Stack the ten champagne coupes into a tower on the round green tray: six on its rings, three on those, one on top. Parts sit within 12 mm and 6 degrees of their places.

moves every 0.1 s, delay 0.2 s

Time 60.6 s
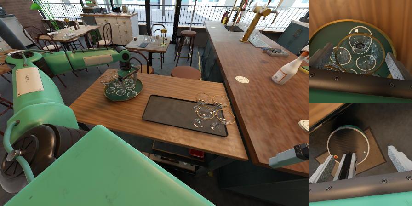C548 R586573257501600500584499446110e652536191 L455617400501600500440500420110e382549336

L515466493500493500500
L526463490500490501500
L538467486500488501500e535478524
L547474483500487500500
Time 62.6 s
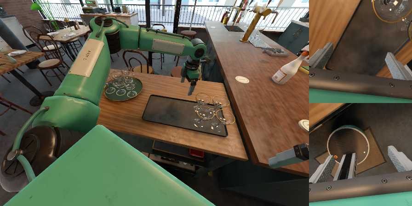C548 R586573257501600500584499446110e651536191 L552602369500600500520500402110e460528357

L539509485500487500500
L532509488500488500500
L523509491500489500500
L515509493501491499500
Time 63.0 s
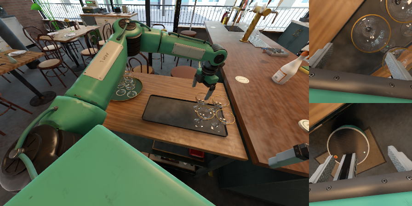C548 R586573258501600500584499446110e651536192 L569605364499600499537500407110e477530354

L508507496501494499500
L504505497500496500500
L501503498
hold
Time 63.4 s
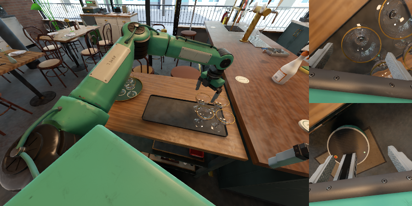C548 R586573258501600500584499446110e651536192 L574608363500600500547500412110e481532353

hold
hold
L501510498
L501520498e512518500
L501522498
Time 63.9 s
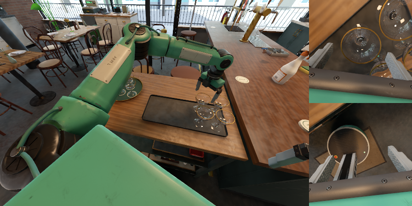C548 R586573258501600500584499446110e651536192 L574608363500600500547500412110e482533353

L501516498
L500511498
hold
hold
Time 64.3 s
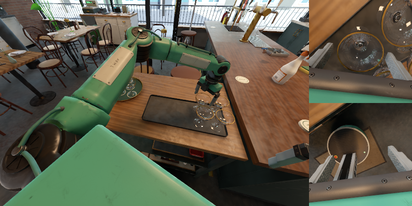C548 R586573258501600500584499446110e651536192 L574617362500600499547500412110e483536353

L500500498501500500475
hold
hold
hold
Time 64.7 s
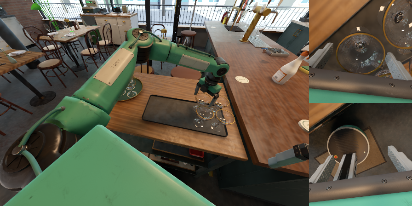C548 R586573257501600500584499446110e651536192 L574617362500600500547500412090e483536353

L500498499
L497489499
L493478501
L482469504
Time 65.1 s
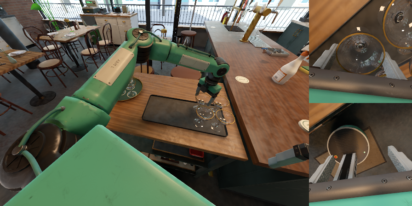C548 R586573257501600500584499446110e651536192 L574616363500600500547500412089e482535353

L471465507e477489504
L460467512e468490506
L453472515e462495507
L449478516e459499507
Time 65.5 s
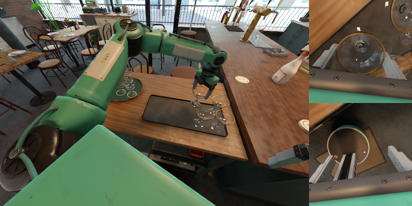C548 R586573258501600500584499446110e651536192 L562602366500600500547500412089e470527355

L447482517e459501505
L447485517e459504504
L447487517e460506502
L446489517e461507500
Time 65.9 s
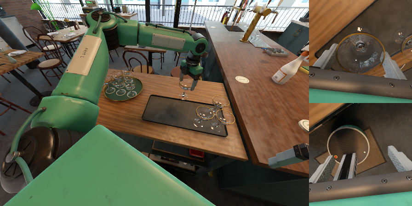C548 R586573257501600500584499446110e651536192 L541594374500600500547500412089e448524356

L446490517e462510499
L446491517e464509497
L446491517e466510496
L446491517e468512495
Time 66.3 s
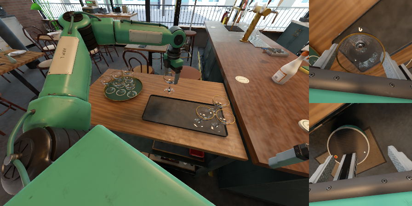C548 R586573257501600500584499446110e652536191 L518590382500600500547500412089e426525354

L446490517e469511493
L446491517e472510492
L446490517e475510492
L446491517e479511493
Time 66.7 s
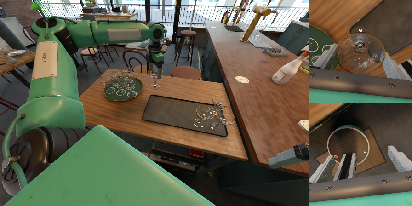C548 R586573257501600500584499446110e652536191 L495586390500600500547500412089e408528348

L446490517e481511493
L446490517e484509493
L446490517e486508493
L446491517e489508494
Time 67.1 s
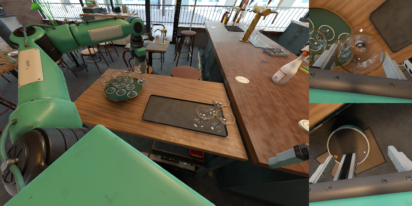C548 R586573257501600500584499446110e652536191 L472583398500600500547500412089e393534342

L446492517e492508496
L445493517e495505497
L446494517501500500500
L449496516
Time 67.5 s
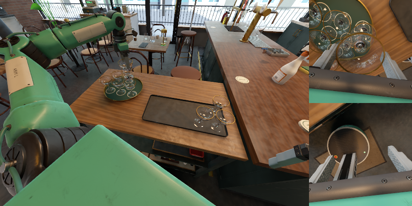C548 R586573257501600500584499446110e652536191 L449580406500600499547499412089e383539335

L453498514
L461502512
L469505509
L478507506
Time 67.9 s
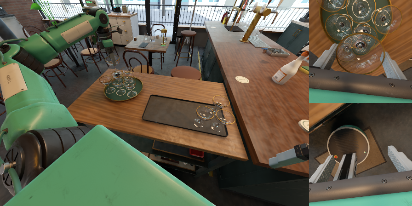C548 R586573257501600500584499446110e652536191 L429579413501600500547500412089e378543331

L486508502
L493507500
L498505499
L500502498
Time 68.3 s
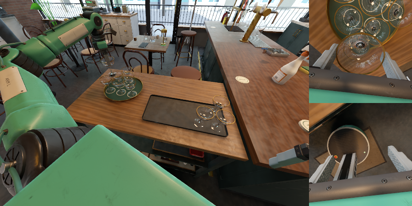C548 R586573257501600500584499446110e652536191 L422583415500600500547500412089e377545330

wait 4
L501499497
L501498497
hold
hold
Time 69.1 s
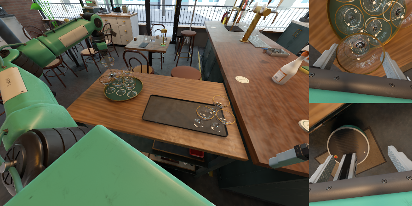C548 R586573257501600500584499446110e652536191 L422583415500600500547500412089e377546330

hold
L500505497
L500511497e513493512
L499514497e513492512
L499511497
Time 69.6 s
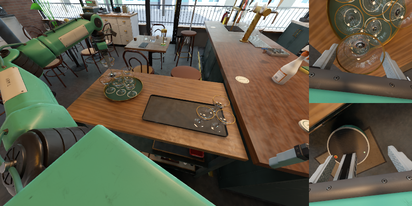C548 R586573257501600500584499446110e652536191 L422585415500600500547500412089e376546330

L500506497
L500503496500500500521
hold
hold
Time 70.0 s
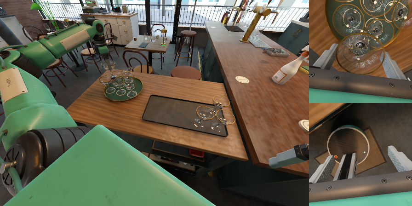C548 R586573257501600500584499446110e652536191 L422589415500600500547500412089e376546330

hold
hold
hold
L500488497
L501476497
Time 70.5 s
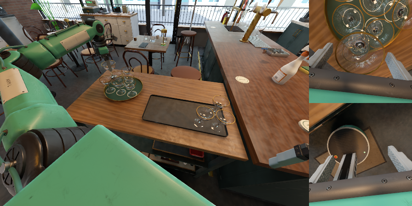C548 R586573257501600500584499446110e652536191 L422589415500600500547500412110e376547329

L509467493
L518467487499501500500
L533478479
L545492473500501500500e519484515
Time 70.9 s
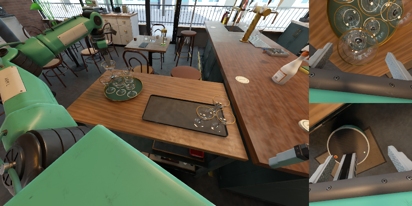C548 R586573257501600500584499446110e652536191 L426578413500600500547500412110e377544331

L550501470e520485516
L551504470500501500500e522485517
L551507470e524487519
L551508470e527484520
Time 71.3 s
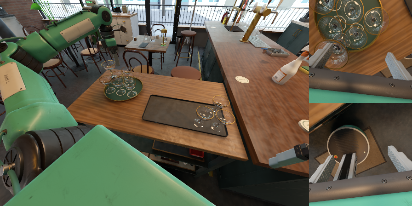C548 R586573257501600500584499446110e652536191 L445576403500600501546501411110e380540333

L550509470499501499500
L550509470
L551510470
L551510470500501500500e538484523
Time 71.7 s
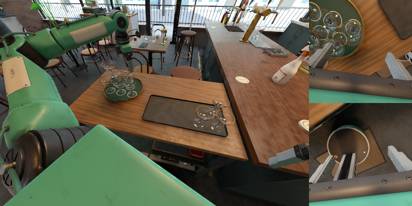C548 R586573258501600500584499446110e652536191 L466580391500600500545500411110e386536337

L550510470e540483522
L550509470e543484522
L550509470499501499500e545487522
L550509471e548490522
